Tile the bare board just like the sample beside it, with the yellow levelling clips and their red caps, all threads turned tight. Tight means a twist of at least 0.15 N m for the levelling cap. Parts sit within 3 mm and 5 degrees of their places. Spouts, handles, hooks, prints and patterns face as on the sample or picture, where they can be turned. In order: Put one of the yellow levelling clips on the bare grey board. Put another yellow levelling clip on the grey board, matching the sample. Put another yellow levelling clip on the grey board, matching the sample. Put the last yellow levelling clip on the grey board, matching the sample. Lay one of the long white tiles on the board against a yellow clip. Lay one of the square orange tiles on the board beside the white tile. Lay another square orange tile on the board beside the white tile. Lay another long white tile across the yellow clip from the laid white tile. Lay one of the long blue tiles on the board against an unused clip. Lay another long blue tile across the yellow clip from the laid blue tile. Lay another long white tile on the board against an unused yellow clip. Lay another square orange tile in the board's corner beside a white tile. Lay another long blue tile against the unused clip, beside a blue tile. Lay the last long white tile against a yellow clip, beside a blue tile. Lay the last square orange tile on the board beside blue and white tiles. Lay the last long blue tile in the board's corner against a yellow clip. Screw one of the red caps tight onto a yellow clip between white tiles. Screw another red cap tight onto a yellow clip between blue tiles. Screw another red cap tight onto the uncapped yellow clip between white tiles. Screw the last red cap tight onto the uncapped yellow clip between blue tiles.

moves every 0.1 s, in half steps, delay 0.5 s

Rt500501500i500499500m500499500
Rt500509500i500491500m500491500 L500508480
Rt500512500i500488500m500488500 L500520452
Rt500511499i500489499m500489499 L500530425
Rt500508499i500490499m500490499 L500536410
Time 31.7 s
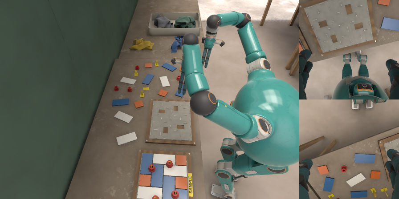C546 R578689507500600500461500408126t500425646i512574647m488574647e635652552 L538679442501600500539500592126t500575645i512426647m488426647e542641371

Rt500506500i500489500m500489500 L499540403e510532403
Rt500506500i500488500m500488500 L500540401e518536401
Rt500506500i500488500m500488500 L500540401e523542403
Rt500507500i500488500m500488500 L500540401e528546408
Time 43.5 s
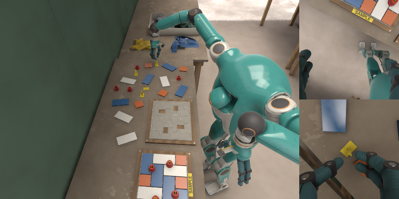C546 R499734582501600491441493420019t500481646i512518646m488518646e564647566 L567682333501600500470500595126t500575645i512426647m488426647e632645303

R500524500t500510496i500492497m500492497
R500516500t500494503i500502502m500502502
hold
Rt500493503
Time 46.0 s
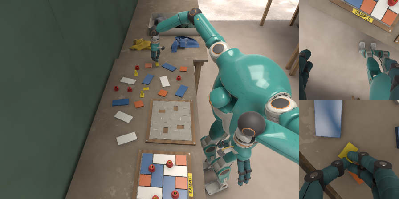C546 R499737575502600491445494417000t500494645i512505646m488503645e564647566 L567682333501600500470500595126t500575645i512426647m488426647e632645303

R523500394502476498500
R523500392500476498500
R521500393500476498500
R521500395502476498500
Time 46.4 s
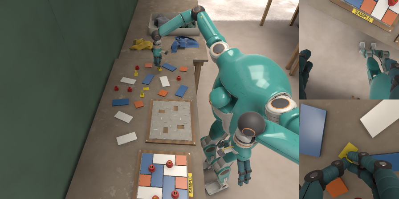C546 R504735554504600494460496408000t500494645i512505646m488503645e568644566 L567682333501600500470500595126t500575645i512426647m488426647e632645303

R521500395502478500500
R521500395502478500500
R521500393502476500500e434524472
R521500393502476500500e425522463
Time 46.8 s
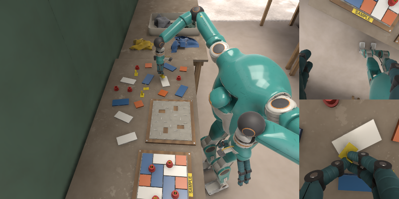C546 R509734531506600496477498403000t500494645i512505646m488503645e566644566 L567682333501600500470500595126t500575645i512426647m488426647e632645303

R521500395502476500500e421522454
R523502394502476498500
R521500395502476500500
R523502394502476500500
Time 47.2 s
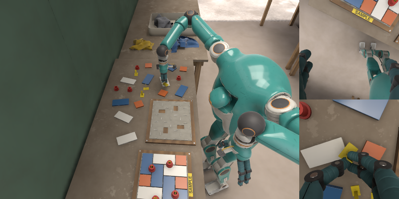C546 R514734508506600499495500400000t500494645i512505646m488503645e556649563 L567682333501600500470500595126t500575645i512426647m488426647e632645303

R523500392502476500500
R521498393502476502500
R521500395502476502500e434516394
R523500394502476500500e443512386
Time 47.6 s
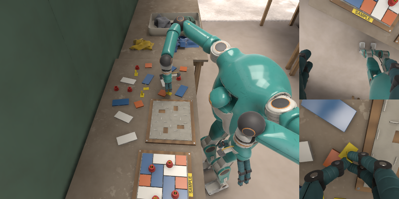C546 R519734485507600503513502401000t500494645i512505646m488503645e539654554 L567682333501600500470500595126t500575645i512426647m488426647e632645303

R523500394502476500500e453512383
R521498395500478502500
R521500396500478502500
R520500403502478502500
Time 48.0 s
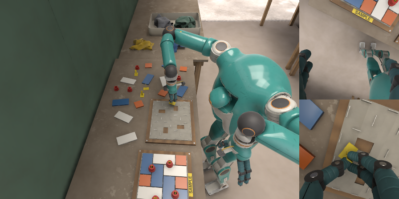C546 R524734462505600506531504405000t500494645i512505646m488503645e522660535 L567682333501600500470500595126t500575645i512426647m488426647e632645303

R519500413502480502500i500495498
R515500430500484500500
R512500448500488500500
R507500473
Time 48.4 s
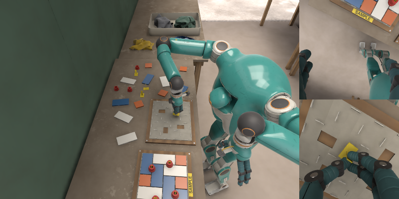C546 R529734439503600508547506412000t500494645i512505646m488503645e511663509 L567682333501600500470500595126t500575645i512426647m488426647e632645303

hold
R500500500
hold
R500502500
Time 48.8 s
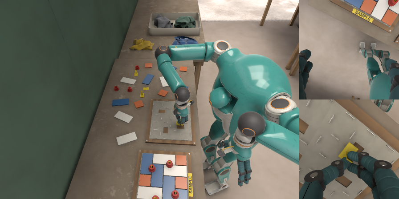C546 R532734421502599510559507419000t500494645i512505646m488503645e510665488 L567682332501600500470500595126t500575645i512426647m488426647e632645303

R498510500498500498500
R498518502498500496500
R500518502
R500512500
R502506498498500498500
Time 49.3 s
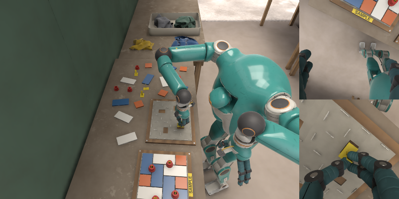C546 R533734419501599510560507420000t500494645i512505646m488503645e510665484 L567682333501600500470500595126t500575645i512426647m488426647e632645303

R504504498496500497500
R501504504491500495500
R497504508485500492500
R493502509485500492500
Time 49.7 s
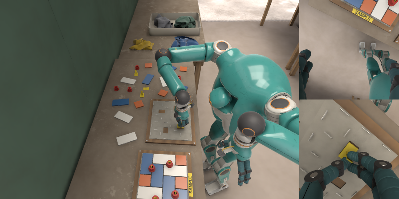C546 R533737420503600509560506420000t500494645i512505646m488503645e510667485 L567682333501600500470500595126t500575645i512426647m488426647e632645303

R495502507489500493500
R497502504
R498502502498500498500
R500500500
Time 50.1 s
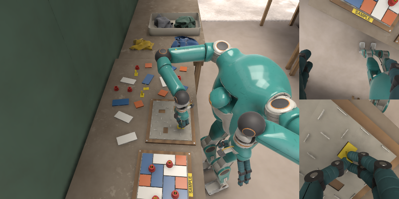C546 R533738419505600506560501420000t500494645i512505646m488503645e510669487 L567682333501600500470500595126t500575645i512426647m488426647e632645303

hold
Rt500503499i500497499
R500500498t500501500i500499500m500499500
R500502498t500499500i500501500m500501500
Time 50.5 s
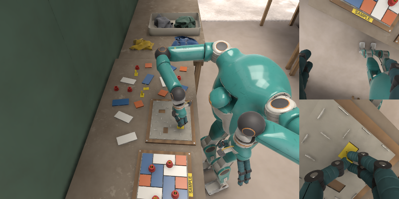C546 R532739421510599497560492420000t500494645i512505646m488503645e509671495 L567682333501600500470500595126t500575645i512426647m488426647e632645303

Rt500498500i500502500m500502500
Rt500497500i500504500m500504500
R500500500t500495500i500505500m500505500
R500494500t500489500i500511500m500511501
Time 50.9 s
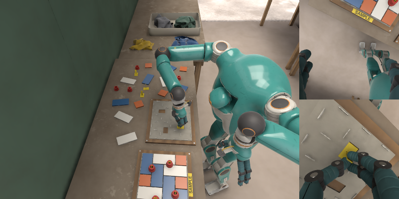C546 R532739421510599497560491420000t500494645i512505646m488503645e509671495 L567682333501600500470500595126t500575645i512426647m488426647e632645303

R500474502m500510501e500478502
R495458511500504500500e502466512
R479464539500512500500m500504500
R462478569500522500500
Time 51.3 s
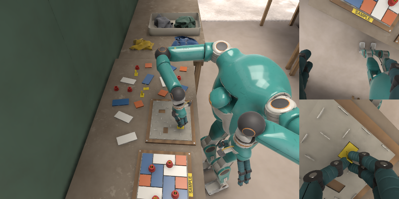C546 R532739421510599497560491420000t500492645i512507646m488505646e509671495 L567682333501600500470500595126t500575645i512426647m488426647e632645303

R453490589500526500500
R451494593500528500500m500501500
R451498593502528500500
R449500593502528500500
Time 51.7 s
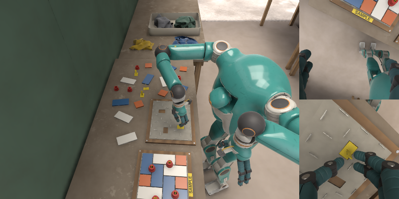C546 R532734421510599497559492420017t500482645i512517646m488516647e510667496 L567682333501600500470500595126t500575645i512426647m488426647e632645303

R449500593500528500500
R449500593500528500500e544480579
R449500593500528500500e547478571
R449500593502528500500
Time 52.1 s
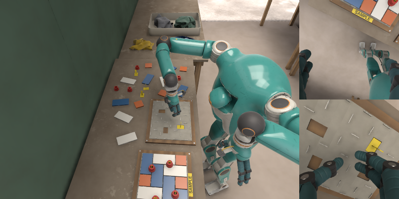C546 R522731439509599495543491410019t500481645i512518647m488517646e513664516 L567682333501600500470500595126t500575645i512426647m488426647e632645303

R449500593502528500500
R451502593500528500500
R449500593500528500500
R449500593502526500500
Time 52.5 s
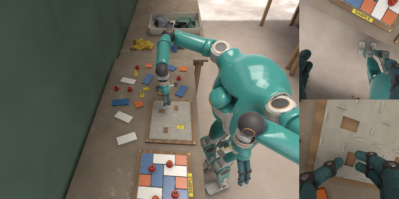C546 R511731459508599493523492403019t500481645i512518647m488518646e522661535 L567682333501600500470500595126t500575645i512426647m488426647e632645303

R451500593502526500500
R449500591500528502500
R449500591500528502500
R451500593502528500500
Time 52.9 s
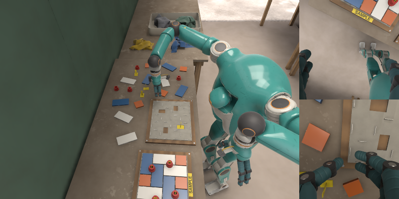C546 R500731479507599492502492400019t500481645i512518647m488518646e532658548 L567682333501600500470500595126t500575645i512426647m488426647e632645303

R451500593502528500500e511492507
R449500593500528500500
R449500593500528502500
R451502593502528502500
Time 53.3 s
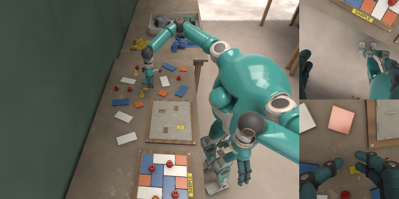C546 R489731499505599491482492402019t500481645i512518647m488518646e539656554 L567682333501600500470500595126t500575645i512426647m488426647e632645303

R449502591502528500500
R449502589502526500500
R454504582500524500500
R459506574500522502500
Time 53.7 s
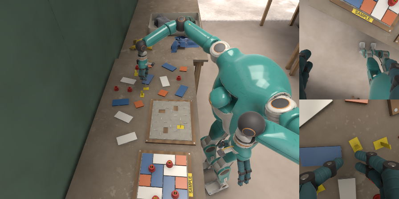C546 R478731519503599490462492408019t500481645i512518647m488518646e542656556 L567682333501600500470500595126t500575645i512426647m488426647e632645303

R469510558502518502500
R477512543502514502500
R487508524
hold
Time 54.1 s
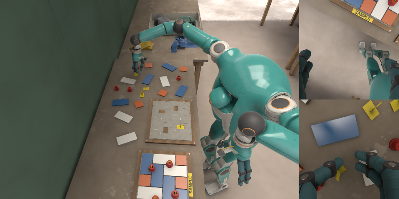C546 R466731539502600490443493418019t500481645i512518647m488518646e539659554 L567682333501600500470500595126t500575645i512426647m488426647e632645303

hold
R500500500
R500502500t500503500i500496500m500496500
R498514498t500502500i500498500m500498500
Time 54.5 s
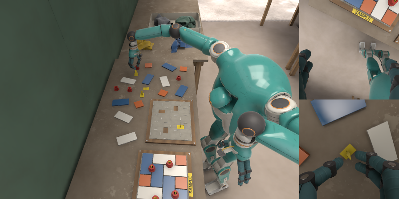C546 R459733553500599490432493427019t500481645i512518647m488518646e533664550 L567682333501600500470500595126t500575645i512426647m488426647e632645303

R496524497500502498500t500505499i500496499m500496499
R496530499t500500501i500499500m500499500
R498530498t500503499i500497499m500497499
R500524500t500500501i500499501m500499501e498504498
R500514500t500502499i500499500m500499500e498500498
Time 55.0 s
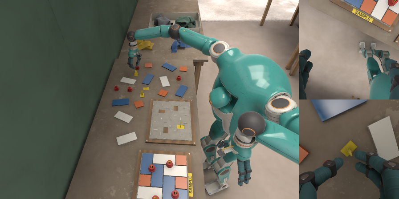C546 R459734553500600490432493427018t500482645i512517647m488517646e533665549 L567682333501600500470500595126t500575645i512426647m488426647e632645303

R500506500t500499501i500501501m500501501
Ri500501500
Ri500501500
Ri500499500
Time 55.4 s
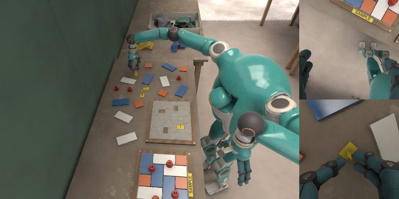C546 R458740553501600490431493428013t500485645i512514646m488514646e531668548 L567682333501600500470500595126t500575645i512426647m488426647e632645303

Rt500505500i500496500m500495500
Rt500506500i500495500m500494500
Rt500506500i500495500m500494500
Rt500506500i500495500m500494500
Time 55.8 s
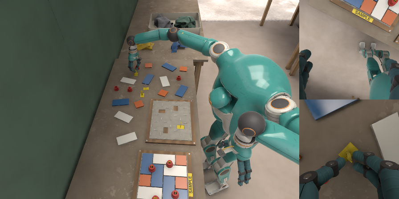C546 R458742553500600490431493428012t500485645i512514647m488514647e530668547 L567682333501600500470500595126t500575645i512426647m488426647e632645303

Rt500505500i500495500m500495500
Rt500502499i500499499m500498499
Rt500505498i500496499m500496498
Rt500507497i500494498m500494498
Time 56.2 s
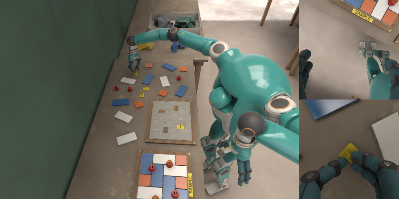C546 R458742553500600490431493428004t500489646i512511647m488510647e530669547 L567682333501600500470500595126t500575645i512426647m488426647e632645303

Rm500495498
R500498500
R502482498i500495498
R503466494
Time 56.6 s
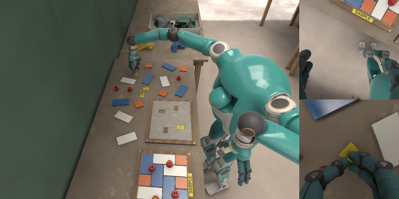C546 R458742553500600490431493428000t500493645i512507646m488505647e530669547 L567682333501600500470500595126t500575645i512426647m488426647e632645303

R517454478500502500500
R533452457502502498500
R546458438502502498500
R558470420501504496500
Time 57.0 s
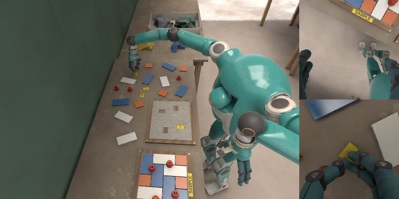C546 R458741553500600490431493428000t500495645i512506647m488503646e530668547 L567682333501600500470500595126t500575645i512426647m488426647e632645303

R564480413501504496500
R565488409501504496500
R565496409501502496500
R565500409501502496500e513480504
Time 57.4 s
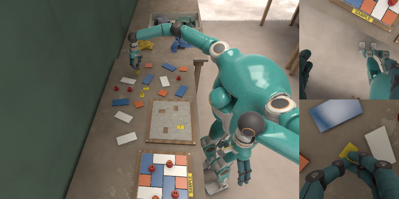C546 R463731546501600491431494428000t500495645i512506647m488503646e535662552 L567682333501600500470500595126t500575645i512426647m488426647e632645303

R565500409501504496500
R565498409501504496500
R565502411501504496500
R563500411501504496500
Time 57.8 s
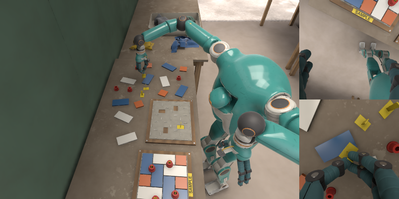C546 R477727528502600493428497430000t500495645i512506647m488503646e544655557 L567682333501600500470500595126t500575645i512426647m488426647e632645303

R563500411501502496500
R565500409501502496500
R565502409501504496500
R563502409501504496500
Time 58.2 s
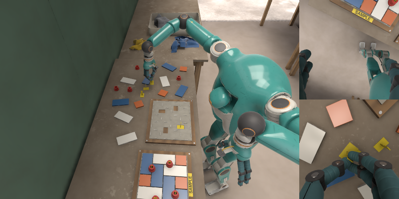C546 R491727508505600495427500432000t500495645i512506647m488503646e545652558 L567682333501600500470500595126t500575645i512426647m488426647e632645303

R563504411501504496500e452508456
R564508413501504496500e447510444
R558512418e448516442
R551520427501502496500e450522444
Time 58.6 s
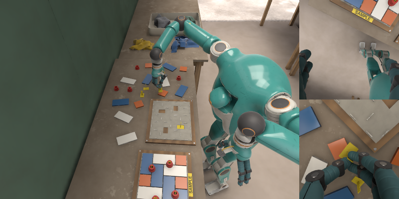C546 R506727489507600497425503433000t500495645i512506647m488503646e540653554 L567682333501600500470500595126t500575645i512426647m488426647e632645303

R538522447
R526530466500502498500
R514518484i500494498
R505506493
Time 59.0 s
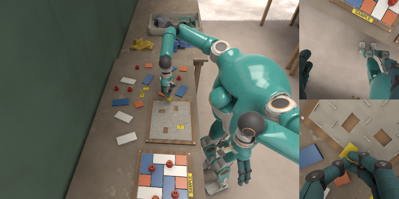C546 R520729470510600498424506435000t500495645i512506647m488503646e530656545 L567682333501600500470500595126t500575645i512426647m488426647e632645303

hold
R498500500
R498502502500502500500
R500508500498506500500i500495497
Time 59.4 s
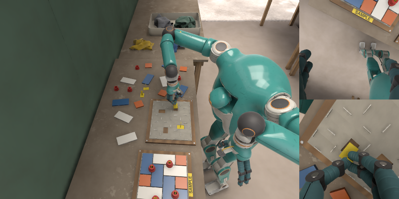C546 R527734459511599498423508437000t500495645i512506647m488503646e521661534 L567682333501600500470500595126t500575645i512426647m488426647e632645303

R502514500496510502500
R500516500
R500512500498502500500
R498506498498500502500
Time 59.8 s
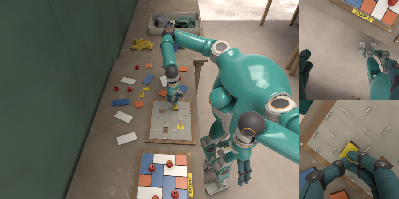C546 R528734459511599498423507437000t500495645i512506647m488503646e521661534 L567682333501600500470500595126t500575645i512426647m488426647e632645303

R498502498497500504500
R502504502495500509500
R507504505492500515500
R509504505492500515500
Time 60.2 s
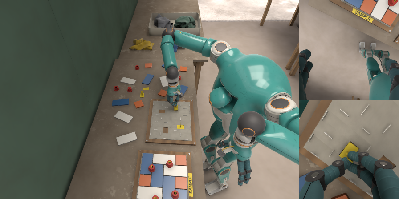C546 R528737459510599496420506440000t500495645i512506646m488503646e521662535 L567682333501600500470500595126t500575645i512426647m488426647e632645303

R507504505493500511500
R504502501
hold
R500500500
